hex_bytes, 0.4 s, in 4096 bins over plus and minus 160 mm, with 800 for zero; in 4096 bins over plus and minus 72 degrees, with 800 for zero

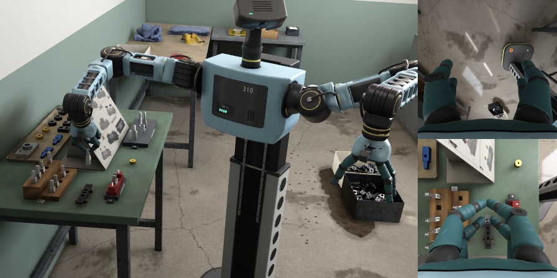R -381 705 1449, 1 87 50, 100 1 -4, 0, tips 19 -8 131, 19 5 131, -19 11 131, -19 -11 131. L 408 548 974, 0 100 0, -84 0 54, 112, tips 19 66 131, 19 -66 131, -19 -66 131, -19 66 131. Base. Camera 867, 2 41 91, 100 -5 0

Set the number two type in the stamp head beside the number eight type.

7C1B69913800800800FFF8008008008008008008008008008008008008017FC803800800800000800800800800800800800800800800800800800800800
